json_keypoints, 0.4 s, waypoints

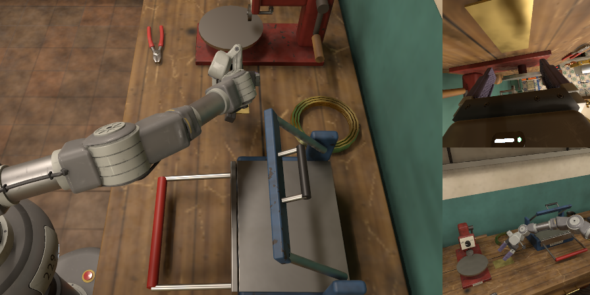R 601 493 77, 0 77 -64, -100 0 0, 94. Camera 565 -298 923, 0 55 -84, 100 1 0
{"arm": {"points": [601.1, 400.9, 154.2, 657.7, 493.0, 76.9, 543.7, 492.5, 77.0]}}

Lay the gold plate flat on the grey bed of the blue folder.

{"arm": {"points": [602.8, 399.5, 93.2, 659.4, 491.5, 15.9, 545.4, 491.1, 15.9]}}
